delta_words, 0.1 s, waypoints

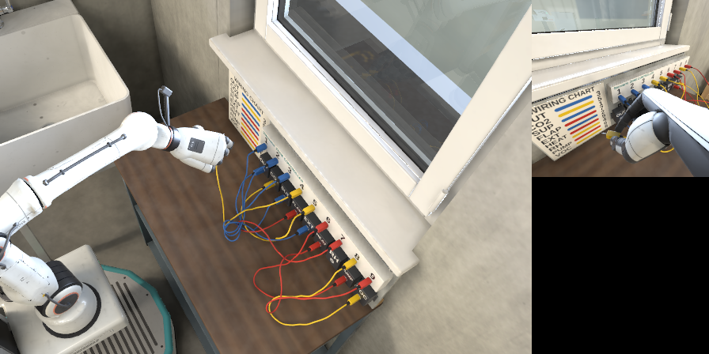R -67 1069 825, 19 80 58, 95 0 -32, 1, tips 23 51 175, 23 81 176, 9 64 89, -15 60 80, -31 59 73. Base. Camera 1248, 5 83 55, 100 -7 0

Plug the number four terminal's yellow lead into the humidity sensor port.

R right 10 up 19 near 15 cw 5 close 1t500516494i502484494m500499500r500500499l501500501 B500500500
